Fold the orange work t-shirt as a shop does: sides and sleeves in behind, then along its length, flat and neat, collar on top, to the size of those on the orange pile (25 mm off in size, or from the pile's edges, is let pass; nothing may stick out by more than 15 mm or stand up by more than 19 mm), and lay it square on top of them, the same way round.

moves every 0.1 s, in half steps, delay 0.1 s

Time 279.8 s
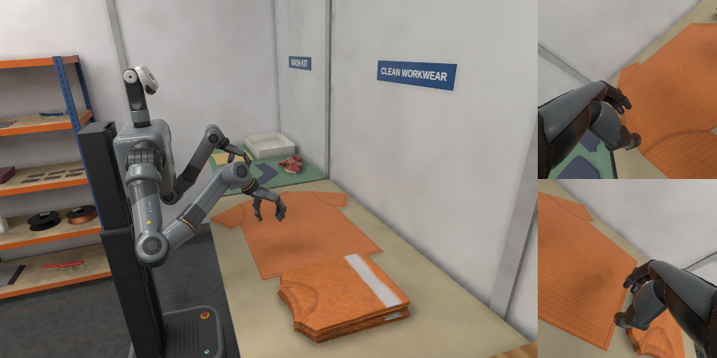C521 R490643517500600500597500525050t517514623i527580625m506580624r484580621e406631455 L455636627500600500403500475050t517487624i527420625m506420625r484420621e375652603

R501502502e488478498 Le473476498
Re485474500 L500502500e465470494
Re483472500 Le465468494
Re484470502 Le464464495
R500500500e482468503 Le464460495
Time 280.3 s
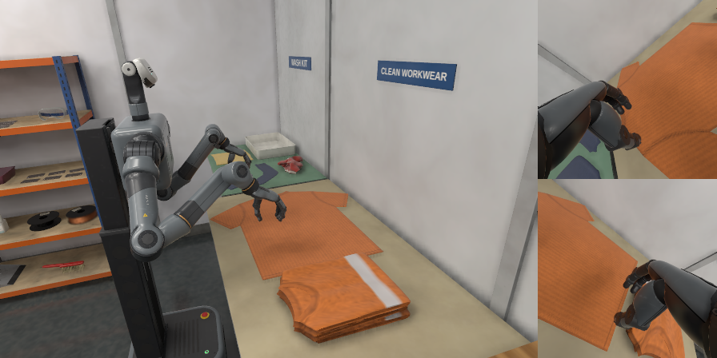C521 R490643517500600500597500525050t517514623i527580625m506580624r484580621e402624455 L455636627500600500403500475050t517487624i527420625m506420625r484420621e367644602

R500500500e484468502 L500500500e465460494
Re486470503 Le471464497
Re488476503 Le477470496
R500500500e492482501 L500498500e483476496
R500498500e494488502 Le488484498
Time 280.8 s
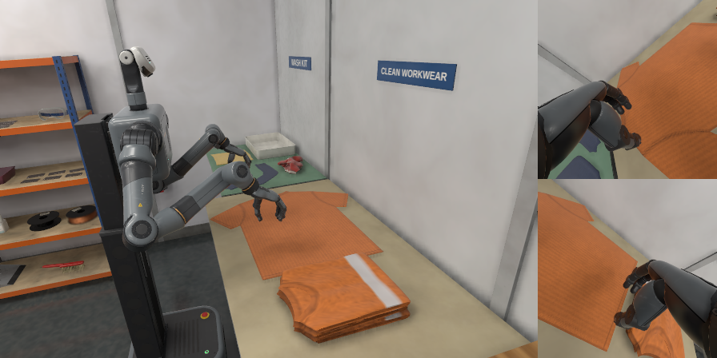C521 R490643517500600500597500525050t517514623i527580625m506580624r484580621e399617456 L455636627500600500403500476050t517487624i527420625m506420625r484420621e361636602

Re498494501
hold
hold
Le497504519
Le489506552
